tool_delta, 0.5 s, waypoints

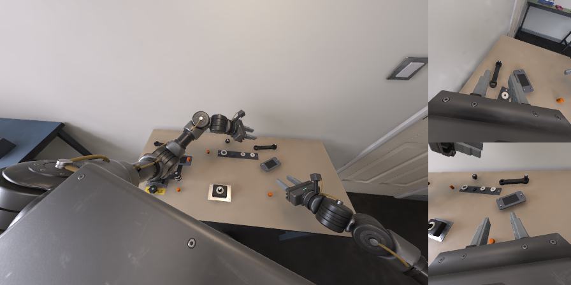R 307 593 260, -25 57 78, 95 -1 31, 43. L 199 551 493, 86 48 15, 14 5 -99, 39. Head 25 52. Camera 704, 0 78 62, 100 0 0

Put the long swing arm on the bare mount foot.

R500499500500500500500 L461500646489485500500
